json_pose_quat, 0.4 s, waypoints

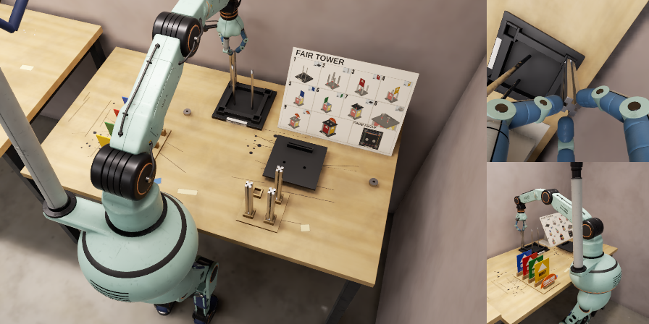R 676 -18 207, 1 -2 -100, 100 -1 2, 20, tips 0 -14 142, 19 7 144, -18 8 144. Base. Camera -452 -474 1252, 53 20 -82, 33 -94 -2
{"arm": {"position": [0.676, -0.018, 0.207], "rotation": [0.011, 0.712, 0.702, 0.000], "gripper": 0.020, "thumb": [0.000, -0.014, 0.142], "index": [0.019, 0.007, 0.144], "middle": [-0.018, 0.008, 0.144]}, "base": [0.000, 0.000, 0.000]}

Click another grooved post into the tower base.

{"arm": {"position": [0.616, -0.061, 0.265], "rotation": [0.010, 0.712, 0.702, -0.001], "gripper": 0.035, "thumb": [0.000, -0.025, 0.146], "index": [0.023, 0.012, 0.146], "middle": [-0.023, 0.012, 0.146]}}
